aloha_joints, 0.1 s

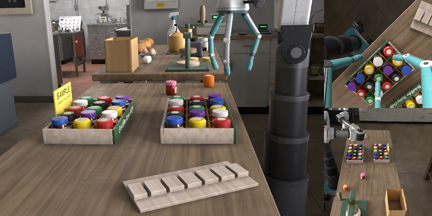R joints 79 -10 -91 128 81 -98 117, 196 209 188, 1 0 -100, 94 35 1, 87, tips 0 -50 199, 43 25 200, -43 25 199. Torso joints 462. Base. Camera 215 1188 351, 17 -95 -27, -99 -17 -3
[1.377, -0.178, -1.593, 2.235, 1.416, -1.705, 2.050, 0.50, 0.000, -0.050, 0.199, 0.043, 0.025, 0.200, -0.043, 0.025, 0.199, 0.462, 0.000, 0.000, 0.000]

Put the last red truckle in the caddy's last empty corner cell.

[1.407, -0.168, -1.580, 2.254, 1.455, -1.692, 2.061, 0.51, 0.000, -0.051, 0.199, 0.044, 0.026, 0.200, -0.045, 0.025, 0.199, 0.462, 0.000, 0.000, 0.000]
